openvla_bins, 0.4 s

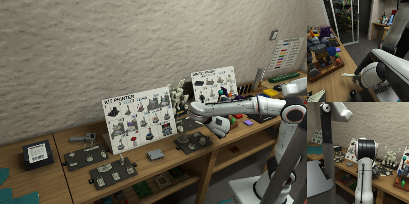R 381 167 1302, 12 46 88, 96 17 -21, 0, tips 22 52 176, 23 77 178, 9 64 89, -14 61 79, -31 59 72. Base. Camera 853, 6 -86 -51

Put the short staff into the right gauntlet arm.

115 111 134 91 90 109 0 128 121 130 127 135 131 128 128 128 128 128 128 128 128 128 128 128 128
